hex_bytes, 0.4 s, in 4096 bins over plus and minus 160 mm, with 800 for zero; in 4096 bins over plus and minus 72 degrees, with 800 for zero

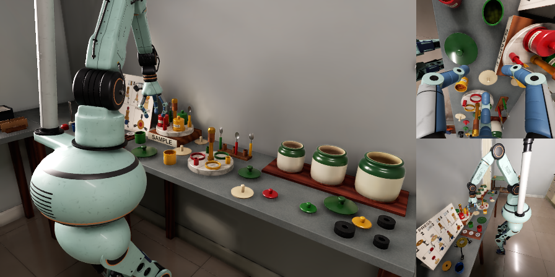R -235 389 1320, 9 100 -2, 83 -7 55, 67, tips 0 -41 146, 36 21 147, -36 21 146. Base. Camera 1322, 1 36 93, 100 -2 0

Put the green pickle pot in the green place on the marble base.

C6466F9F77938403D1872800800800800800800800800800800800800
